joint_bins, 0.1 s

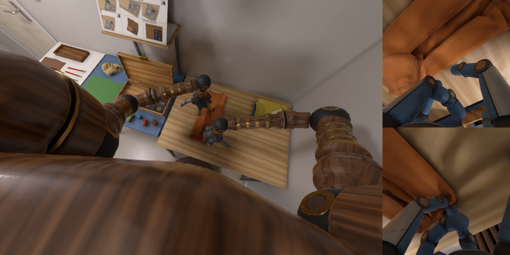R joints 31 66 -133 116 48 -62 -76, 373 -28 22, -4 9 -100, -100 1 4, 1, tips 0 -8 178, 140 0 161, 0 12 179, 26 0 113. L joints 48 43 -97 107 43 -97 67, 556 99 102, 0 -1 -100, -99 -15 0, 34, tips 0 26 176, -26 0 114, 0 -27 179, -141 0 161. Torso joints 495. Base. Head 18 69. Camera 89 18 933, 34 11 -93, 31 -95 0

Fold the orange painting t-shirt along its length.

129 129 128 129 128 128 128 0 128 128 128 128 128 128 128 128 128 128 128 128 130 127 126 131 127 127 129 44 128 128 128 128 128 128 128 128 128 128 128 128 128 128 128 128 128 128
